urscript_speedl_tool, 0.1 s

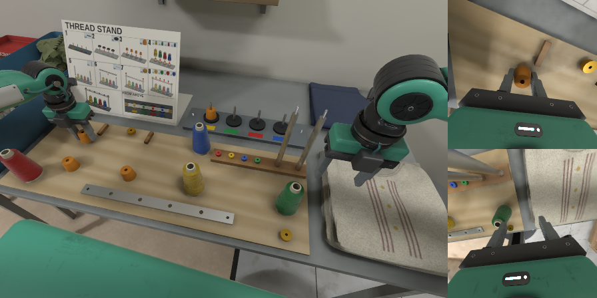R 245 370 240, 0 100 -1, 97 0 -22, 70. L -443 505 473, 0 100 -1, 100 0 -5, 36. Base. Head 15 50. Camera 536, 1 77 64, 100 -1 0

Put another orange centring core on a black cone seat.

speedl(in_tool([0.000, 0.000, 0.000, 0.00, 0.00, 0.00]), a=5) # right
rq_move(92) # right
speedl(in_tool([0.030, 0.131, -0.094, 0.00, -0.01, 0.04]), a=5) # left
rq_move(252) # left
set_base([0.000, 0.000, 0.00])
set_head([0.00, 0.00])
